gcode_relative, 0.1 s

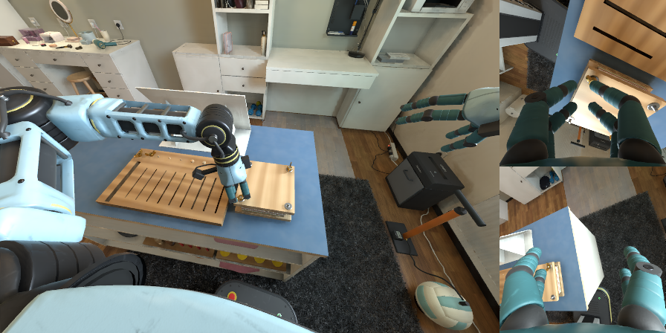R 554 -284 1092, 51 27 -82, -7 -93 -35, 112, tips 19 -66 131, 19 66 131, -19 66 131, -19 -66 131. L 360 123 916, -3 -19 -98, 87 48 -12, 17, tips 18 17 131, 19 -16 131, -19 -16 131, -19 16 131. Base. Head 17 50. Camera 127 22 1330, 62 19 -76, 29 -96 0

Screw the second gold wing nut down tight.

T2 G91 G1 X3.2 Y0.9 Z-4.1 A2.3 B-0.3 C6.8 S17.2
T2 M100 (thumb) 0.0 -1.6 -0.1
